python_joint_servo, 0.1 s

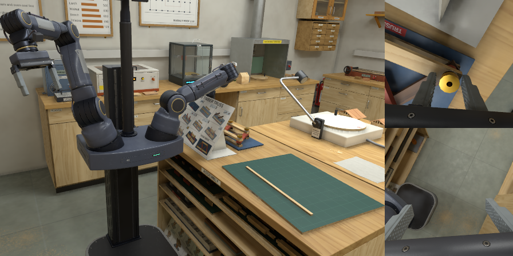R joints 25 -25 -7 95 2 89 -66, 255 -389 441, 35 20 -91, 50 -86 0, 110. L joints 86 47 -65 87 64 67 126, -196 597 77, 1 1 -100, -94 -33 -1, 38. Torso joints 588. Base. Camera 1359 -485 675, -80 50 -33, 51 86 4
right.servo_j([0.441, -0.437, -0.125, 1.652, 0.033, 1.552, -1.151])
right.gripper.move(0.110)
left.servo_j([1.498, 0.817, -1.140, 1.527, 1.120, 1.177, 2.199])
left.gripper.move(0.038)
torso.move(0.588)
base.move(0.000, 0.000, 0.000)

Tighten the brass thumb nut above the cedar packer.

left.servo_j([1.499, 0.818, -1.139, 1.525, 1.120, 1.177, 2.198])
left.gripper.move(0.023)
